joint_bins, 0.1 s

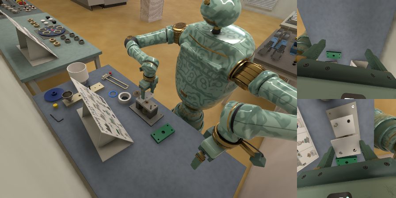R joints 82 30 -83 121 117 -118 -155, 380 -85 173, 0 0 -100, -97 -25 0, 69. L joints 137 70 -118 107 -115 117 -94, 435 389 329, 0 1 -100, 100 0 0, 110. Torso joints 306. Base. Camera 730 436 792, -39 -57 -73, -86 50 7

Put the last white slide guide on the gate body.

128 128 128 128 128 128 128 136 128 128 128 128 128 128 128 255 128 128 128 128
